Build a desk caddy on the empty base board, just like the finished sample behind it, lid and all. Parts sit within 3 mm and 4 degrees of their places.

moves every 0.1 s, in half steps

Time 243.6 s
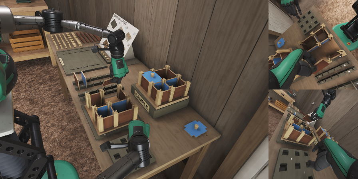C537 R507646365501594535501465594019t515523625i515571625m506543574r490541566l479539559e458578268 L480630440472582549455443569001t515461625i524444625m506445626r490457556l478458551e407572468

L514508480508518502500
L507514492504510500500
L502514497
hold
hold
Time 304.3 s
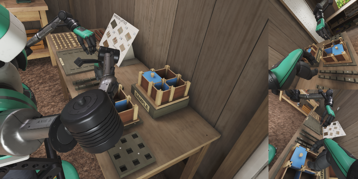C537 R468619417499600505467495594038t515520625i523573626m506573626r490540566l478539559e483565310 L445613476529594483420534550018t515470624i524437625m507437625r490460566l478461560e345622487

R539500453491522499500e479478460
R542498446491526499500e476480454
R545496441493528500500e473484447
R546494436494530503500e467484444
R542492432494534506500e463486440
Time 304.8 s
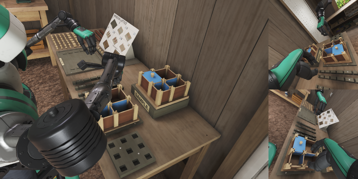C537 R480619402498600499491500600038t515520625i523573626m506573626r490540566l478539559e476561297 L445613476529594483420534550018t515470624i524437625m507437625r490460566l478461560e345622487

R536490429495536509500e461492436
R530492427498536512500e459500435
R523494428501536514500e459510435
R515494433502536517500e459518435
R504494440504534521500e461526436
